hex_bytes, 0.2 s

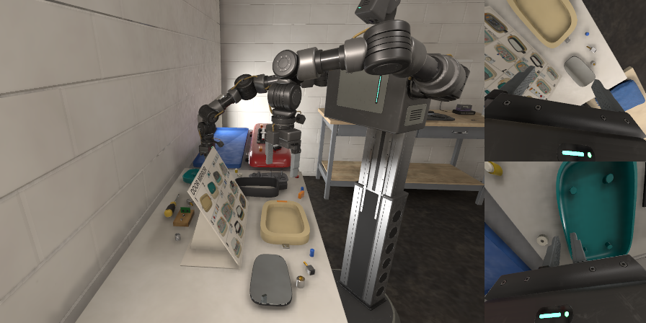R -182 563 1433, 0 100 0, -26 0 -96, 20. L 118 316 800, 0 100 0, 50 0 -86, 110. Base. Camera 625, 0 35 94, 100 0 0

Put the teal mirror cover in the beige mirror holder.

7F9807870800800800D05800800800800800800000800800800
